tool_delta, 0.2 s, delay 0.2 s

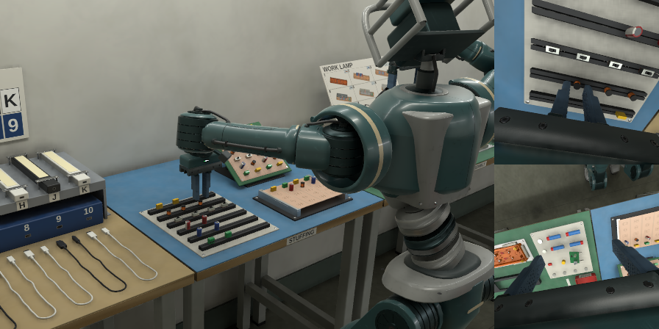R 467 422 1682, 0 100 0, -77 0 -64, 110. L -105 688 1513, 0 100 0, -77 0 -64, 21. Base. Camera 732, 1 37 93, 100 -3 0

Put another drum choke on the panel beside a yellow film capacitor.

L499501510500500500500 B500500500
